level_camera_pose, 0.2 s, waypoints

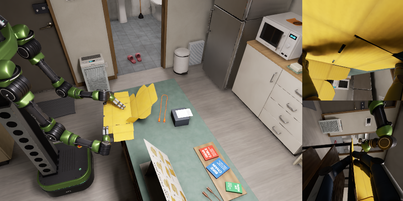R -362 1224 978, -16 -1 99, 0 -100 -1, 0, tips 0 -8 145, 12 6 147, -12 7 147. L -297 1220 1271, 53 79 30, -54 4 84, 126, tips 0 103 127, 12 -102 129, -12 -103 128. Base. Camera 2064, -1 69 72, 100 2 0
R410806494484499599500400499000t500500500i500500500m500500500 L426805568553579530446504584126t500500500i500500500m500500500 B500500500

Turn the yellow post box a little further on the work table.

R414806492474500597500400500000t500514493i500488494m500486494 L423805566550579536438503578126t500498501i500499499
